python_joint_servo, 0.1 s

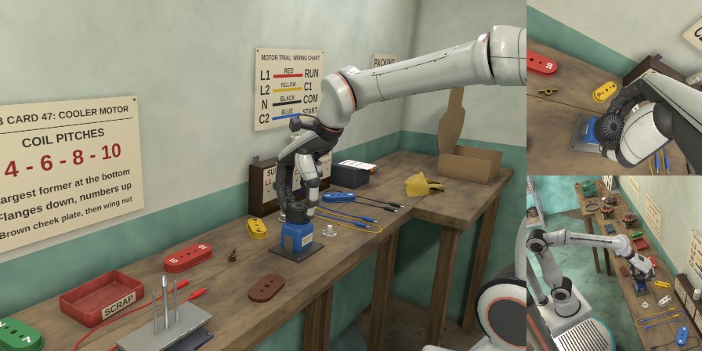R joints 30 -12 117 -20 53 -2, 476 -232 106, -10 7 -99, 78 -62 -12, 49, tips 21 31 176, 34 102 178, 9 101 178, -14 60 80, -31 60 72. Torso joints 306. Camera 267 637 448, 31 -91 -29, -94 -33 2
arm.servo_j([0.518, -0.203, 2.037, -0.357, 0.926, -0.035])
arm.gripper.move(0.049)
arm.move_thumb(0.021, 0.031, 0.176)
arm.move_index(0.034, 0.102, 0.178)
arm.move_middle(0.009, 0.101, 0.178)
arm.move_ring(-0.014, 0.060, 0.080)
arm.move_little(-0.031, 0.060, 0.072)
torso.move(0.306)

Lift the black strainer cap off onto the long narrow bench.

arm.servo_j([0.589, -0.193, 2.025, -0.118, 0.923, -0.473])
arm.gripper.move(0.034)
arm.move_thumb(0.025, 0.072, 0.164)
arm.move_index(0.032, 0.081, 0.173)
arm.move_middle(0.008, 0.080, 0.171)
arm.move_ring(-0.014, 0.060, 0.079)
